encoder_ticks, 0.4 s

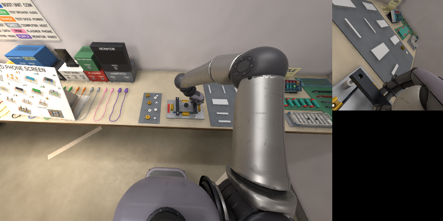R joints 124 6 25 91 114 71 -35, 508 -150 72, -1 0 -100, 0 -100 0, 14, tips 13 25 104, 19 52 105, 5 52 105, -8 36 46. Torso joints 763. Base. Head 2 58. Camera 120 2 598, 53 2 -85, 4 -100 0
3460,2111,2334,3079,3345,2855,1654,14,13,25,104,19,52,105,5,52,105,-8,36,46,763,0,0,2048,2076,2706

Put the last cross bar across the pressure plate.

3457,2108,2330,3081,3334,2847,1660,0,16,49,94,18,38,100,4,40,100,-8,35,47,763,0,0,2048,2076,2706
